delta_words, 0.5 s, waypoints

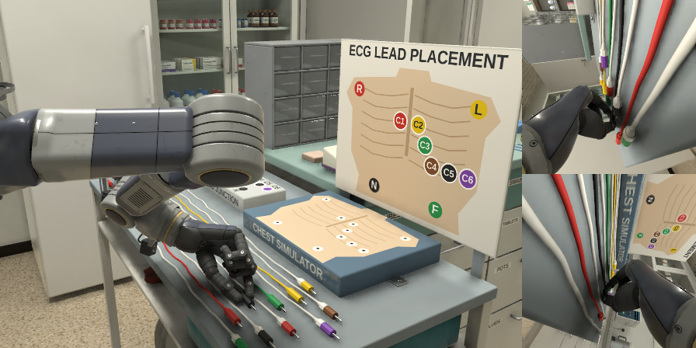R -34 411 658, 44 57 -69, 86 -6 51, 0, tips 14 37 125, 16 59 126, 6 44 69, -10 40 61, -21 40 55. L -377 412 1241, -39 57 72, -86 6 -51, 0, tips 14 -37 124, 16 -58 126, 6 -44 69, -10 -40 61, -21 -40 55. Base. Camera 422, 0 31 95, 100 1 0

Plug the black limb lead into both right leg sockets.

R left 5 up 45 away 17 tipaway 9 tipleft 6t501507498i501493498m500500496r500501497l500501497 L right 23 up 46 near 26 tipnear 9 cw 1 tipright 4t502495499i501507498m500500496r500499497l500499498 B500500500
